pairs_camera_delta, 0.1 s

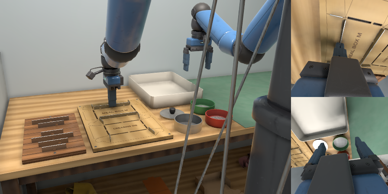R 220 -128 1186, -1 94 35, 95 -10 31, 94. L -137 26 1146, -1 94 35, 35 33 -88, 1. Base. Camera 446, 1 -94 -35

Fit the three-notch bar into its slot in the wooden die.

R: position x=+0 y=+0 z=+0 | L: position x=+0 y=+3 z=+1 rotation rx=+0.1 ry=+0.0 rz=+0.0 grip=-1 | base forward=+0 left=+0 turn_left=+0.0
